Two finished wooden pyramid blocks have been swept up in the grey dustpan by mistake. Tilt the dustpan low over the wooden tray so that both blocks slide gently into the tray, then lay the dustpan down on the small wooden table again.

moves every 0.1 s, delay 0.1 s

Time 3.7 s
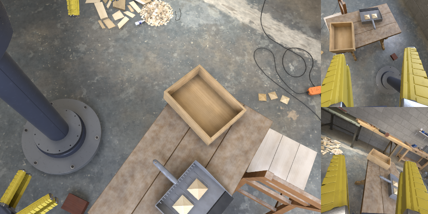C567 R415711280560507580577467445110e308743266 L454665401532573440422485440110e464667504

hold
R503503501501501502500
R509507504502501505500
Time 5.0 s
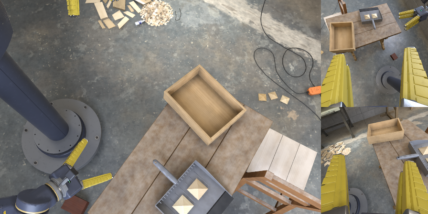C567 R455734306562549562551535421110e342746266 L454665401532573440422485440110e464666504

R533517524494518524500
R531518522492519522476
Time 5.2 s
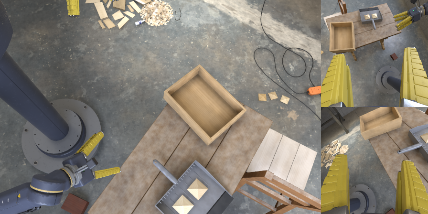C567 R462738312559562552533540415092e354744267 L454665400532573440422485440110e464666504

R531520517491520521500e553480501
R530522513490522519488e553471495
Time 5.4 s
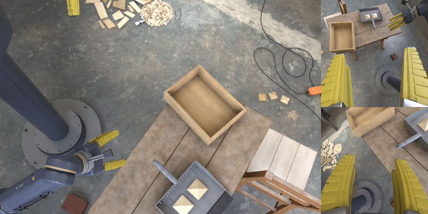C567 R469742316555574539514539409080e365740267 L454665401532573440422485440110e464666504

R528522507490521516500e548466493
R525521503490519512500e543463491
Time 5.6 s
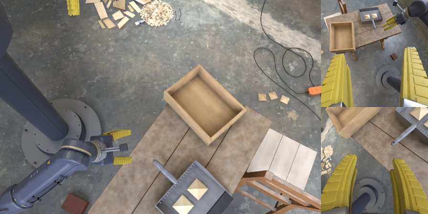C567 R476748318549584522490530405070e376733266 L454665401532573440422485440110e464666504

R524521500491518510492e542455488
R525524496490519507500e543448489
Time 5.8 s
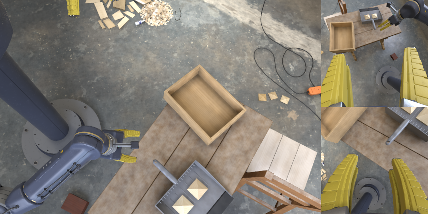C567 R480752318546588512479524405064e385724263 L454665400532573440422485440110e464666504

R527527492490520506500e544447497
R529530488489521504500e546452508
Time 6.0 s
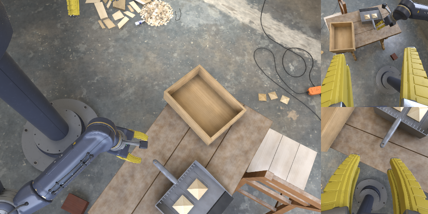C567 R488759315542591495460514409063e395712262 L454665401532573440422485440110e464666504

R533533483488522502500e546460520
R533534481489522500500e542471528
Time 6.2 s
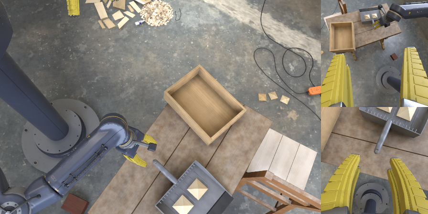C567 R494765312540590483449507414063e405703266 L454665400532573440422485440110e464666504

R529530482491518498497e533483529
R522523486493513497500e523493524
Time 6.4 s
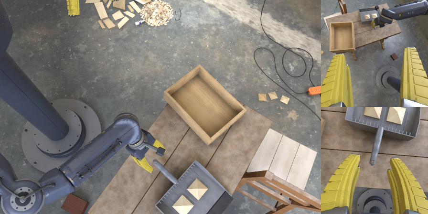C567 R501773307537587469435501424063e412699273 L454665400532573440422485440110e464666504

R514516492496508498500e513498517
R507509497498504498500e507500510
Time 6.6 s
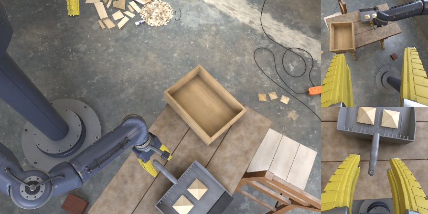C567 R504775305537586465431500427061e416698277 L454665401532573440422485440110e464666504

R502504500
hold
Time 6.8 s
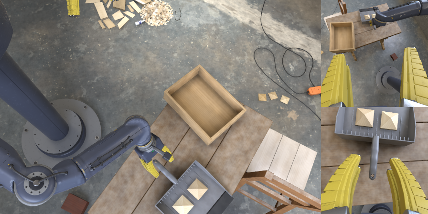C567 R505776305538586464431500428061e416698278 L454665401532573440422485440110e464666504

hold
hold
hold
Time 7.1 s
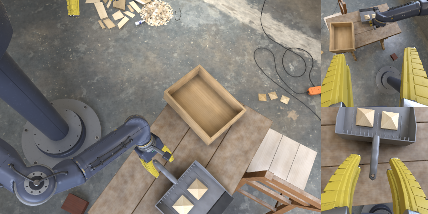C567 R504776305538586465431500428061e416699278 L454665401532573440422485440110e464667504

hold
R502506498e502498502
R505513495e505497505
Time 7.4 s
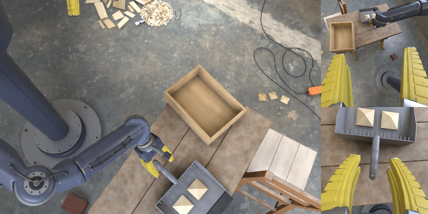C567 R505778305538586465431500428061e417698278 L454665401532573440422485440110e464667504

R509521492e507499510
R511527490500500500491e509501514
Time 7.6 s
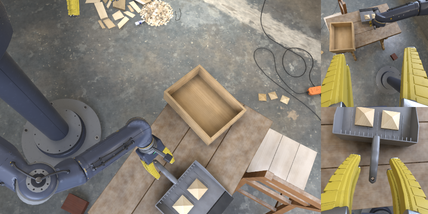C567 R506781303537586464431500428061e418698280 L454665401532573440422485440110e464667504

R513529489e509503517
R513527489500500500484e509504518
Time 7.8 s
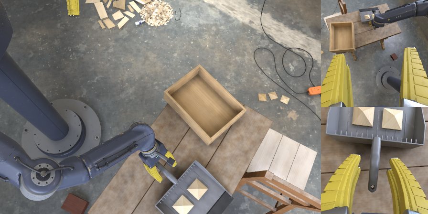C567 R510789300537586464431500428061e420699284 L454665400532573440422485440110e464666504

R510522491e508503516
R507516493500500500484e506502513
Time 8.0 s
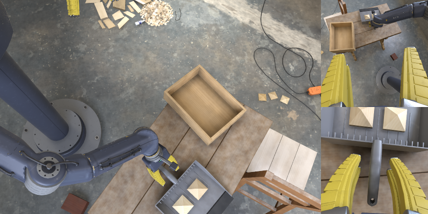C567 R512793299537586464431500428051e422700288 L454665400532573440422485440110e464666504

R504510495e503502508
R502505498
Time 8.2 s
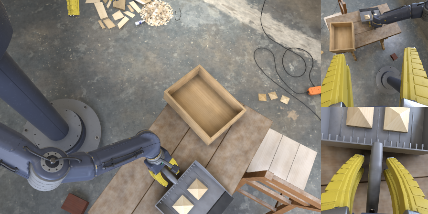C567 R513796298537586464431500428045e423700290 L454665400532573440422485440110e464666504

R501502499
hold
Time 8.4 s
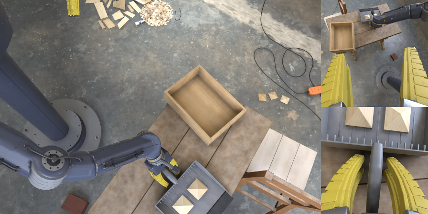C567 R513796297537586464431500428045e423700290 L454665400532573440422485440110e464667504

hold
R500500500500500500460
R500500500500500500460
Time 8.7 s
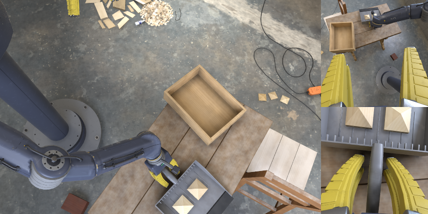C567 R513796297537586464431500428045e423701290 L454665401532573440422485440110e464667504

R500500500500500500460
R500500500500500500460
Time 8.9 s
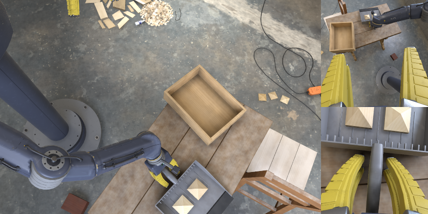C567 R513796297537586464431500428032e423701290 L454665401532573440422485440110e464667504

R500500500500500500468
hold
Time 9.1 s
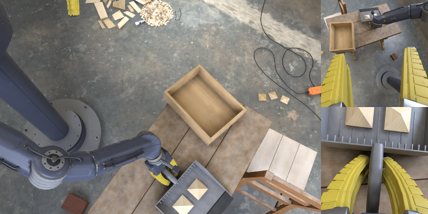C567 R513796297537586464431500428010e423701290 L454665400532573440422485440110e464667504

hold
hold
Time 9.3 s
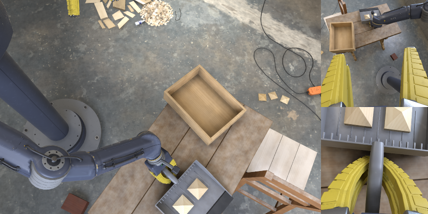C567 R513796297537586464431500428000e423701290 L454665400532573440422485440110e464667504

hold
hold
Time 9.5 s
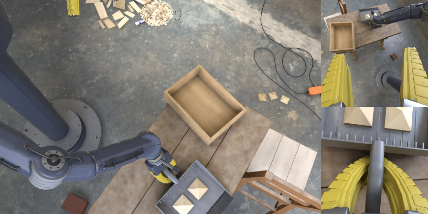C567 R513796297537586464431500428000e423701290 L454665400532573440422485440110e464667504

hold
hold
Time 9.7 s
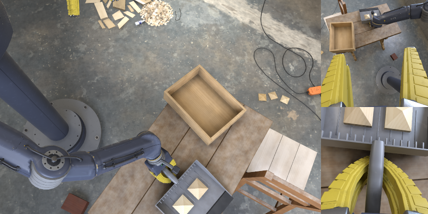C567 R513796297537586464431500428000e423701290 L454665400532573440422485440110e464667504

R500499500499500499500
R501498500498500497500
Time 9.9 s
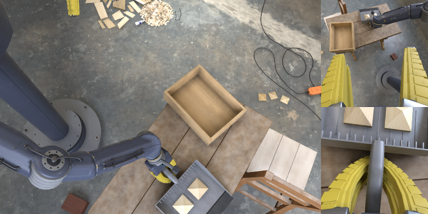C567 R513796297538585463431500428000e423701290 L454665400532573440422485440110e464667504

R501495500495500494500e502494499
R501492500493499493500e504488499
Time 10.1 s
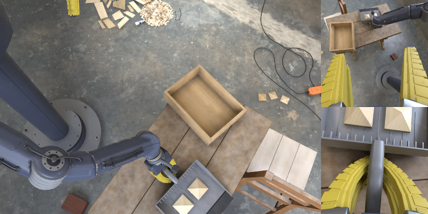C567 R513795297542581460431500427000e423700290 L454665400532573440422485440110e464667504

R501486501493497492500e504486497
R501480502494496493500
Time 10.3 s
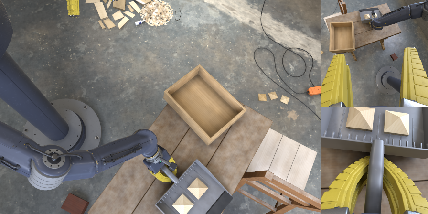C567 R513793298546578458433500426000e424697289 L454665401532573440422485440110e464667504

R501473504495495494500
R500469507496493496500
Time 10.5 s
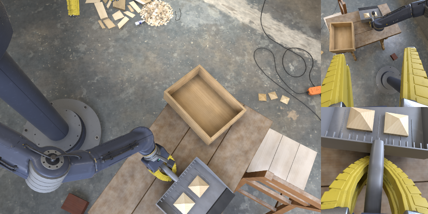C567 R513787298551574457435500424000e424693286 L454665400532573440422485440110e464667504

R500465511497490498500
R499464513499487499500
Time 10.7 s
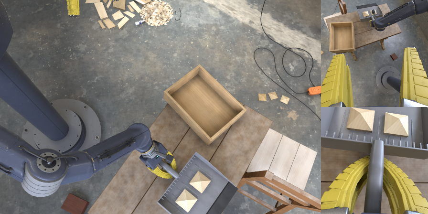C567 R513778301556573461443500418000e424687283 L454665400532573440422484440110e464667504

R499470516500485499500e496474484
R499478517500484499500e497478488
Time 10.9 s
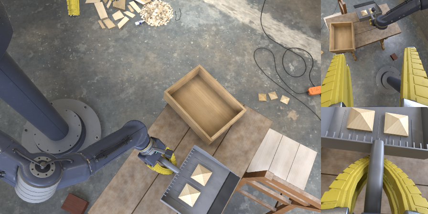C567 R513773304560573466451500413000e423681279 L454665400532573440422484440110e464667504

R499486518499484499500e498483492
R499490518499484499500e498486493
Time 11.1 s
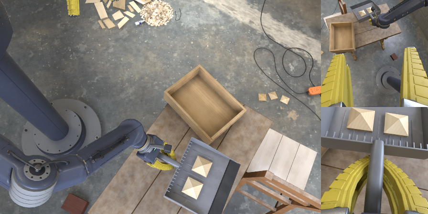C567 R513770309565572476465500406000e422677277 L454665400532573440422484440110e464667504

R498494518500483499500e499487495
R498496518500483499500e499487496
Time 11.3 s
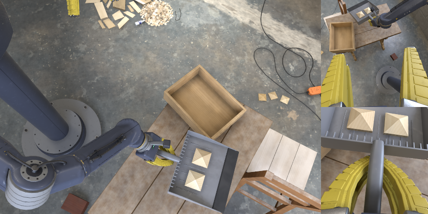C567 R512769313567572484477500403000e422674276 L454665401532573440422485440110e464667504

R497497517500484500500e497494494
R498498517500484500500e493504491
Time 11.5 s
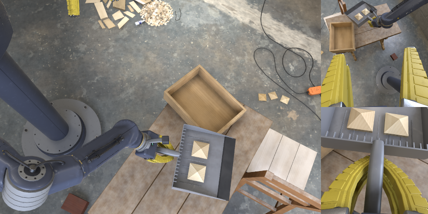C567 R512768317568573493490500401000e422672275 L454665401532573440422485440110e464667504

R498498517500484499500e491510489
R498499518500484499500e491511490
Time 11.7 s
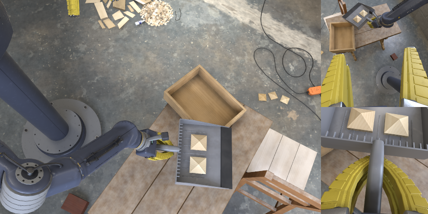C567 R512768319568573499499500400000e420674273 L454665400532573440422485440110e464667504

R498499518500483500500e493509492
R498499517500483500500e494506494
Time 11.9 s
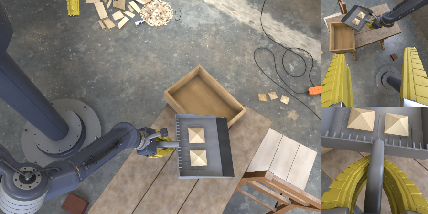C567 R511768324567574507512499401000e419675272 L454665401532573440422485440110e464667504

R497499517501484501500e496504496
R497499518500484501500e500501500
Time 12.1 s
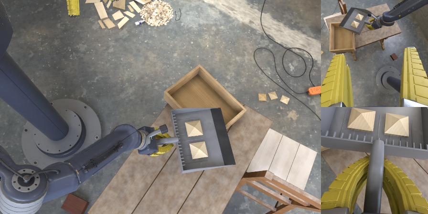C567 R510768327564575516524500403000e418675271 L454665400532573440422485440110e464667504

R498500518500484501500e503497503
R498500517500484501500e506494506
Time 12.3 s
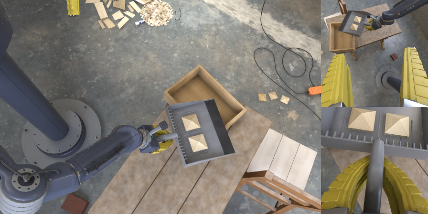C567 R510768331561576523536500407000e419674272 L454665401532573440422485440110e464667504

R498500515500485501500e508490509
R498499514499486501500e509487512
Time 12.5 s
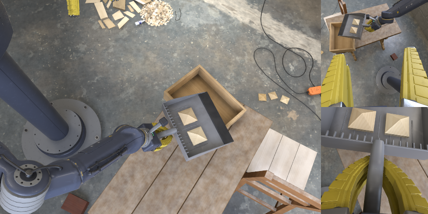C567 R509769336556577532549500413000e421671275 L454665400532573440422485440110e464667504

R498500513499488501500e510486514
R499499511500490501500e510486515
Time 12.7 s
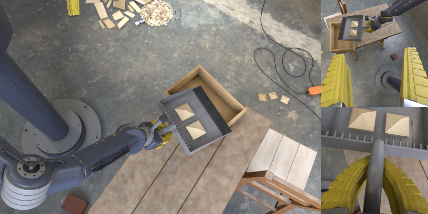C567 R509769338552578534555500417000e424668278 L454665400532573440422485440110e464666504

R499499508500492500500e508490512
R500499506500494500500e505495508
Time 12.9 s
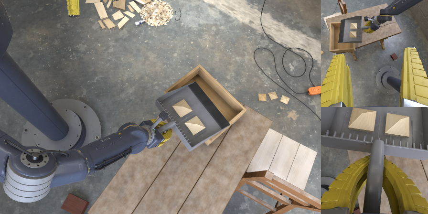C567 R509769340549578538560500420000e426665281 L454665401532573440422485440110e464666504

R501499503500496499500e501502501
R501499502501498499500
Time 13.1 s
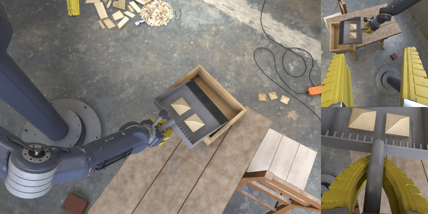C567 R509769341548579539563500422000e426665282 L454665401532573440422485440110e464666504

hold
R500499500
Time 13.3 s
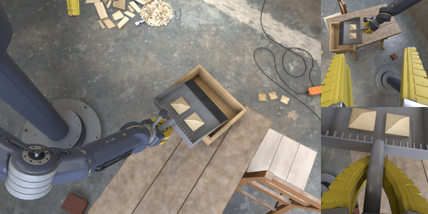C567 R509769341548579539563500423000e426666281 L454665400532573440422485440110e464667504

hold
hold
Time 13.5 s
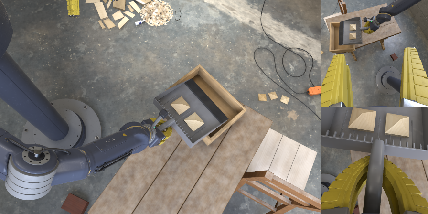C567 R508769341548579539563500423000e426666281 L454665401532573440422485440110e464667504

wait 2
R501499499
R502499499
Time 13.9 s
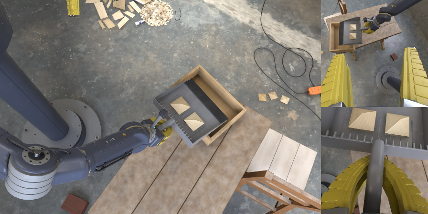C567 R509769341548579539563500423000e426666281 L454665401532573440422485440110e464667504

hold
hold
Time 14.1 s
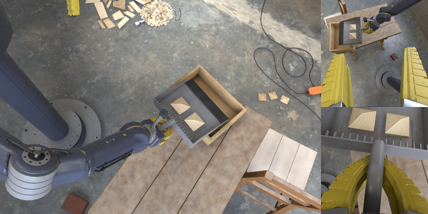C567 R509769341548579539563500423000e426666281 L454665401532573440422485440110e464667504

hold
R501498500500499500500
R501497500499499502500
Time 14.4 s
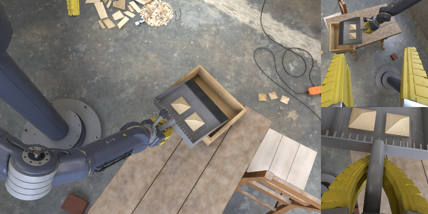C567 R509769341547579539564500423000e426667281 L454665401532573440422485440110e464667504

R502497500497498504500
R503498501495497506500
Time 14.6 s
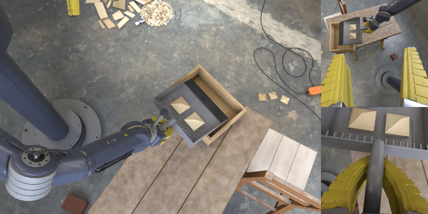C567 R509768341545581538564501423000e426667281 L454665400532573440422485440110e464667504

R503500503494497507500
R504501504494498507500
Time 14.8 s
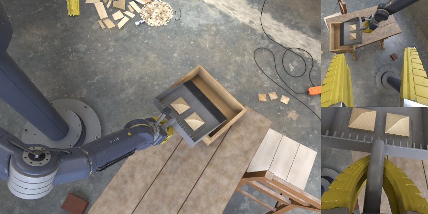C567 R510768341539585535566501425000e428667284 L454665400532573440422485440110e464666504

R505499504494500507500
R506495504494500506500
